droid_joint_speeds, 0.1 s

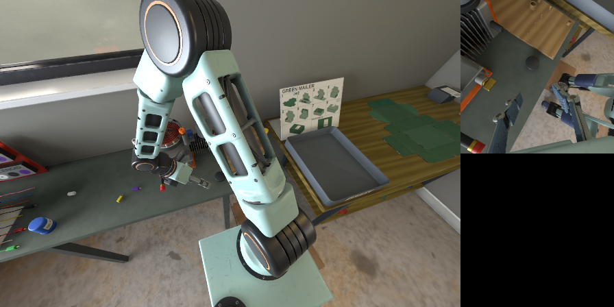R joints -15 36 27 124 -50 51 -54, 348 128 907, 5 -43 -90, -70 -66 27, 76. Torso joints 410. Base. Camera -10 111 1539, 57 -20 -79, -33 -94 0

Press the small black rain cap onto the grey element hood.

[0.59, -0.20, -0.01, 0.07, 0.31, -0.36, -0.23, 0.45, 0.000, 0.000, 0.000, 0.00]
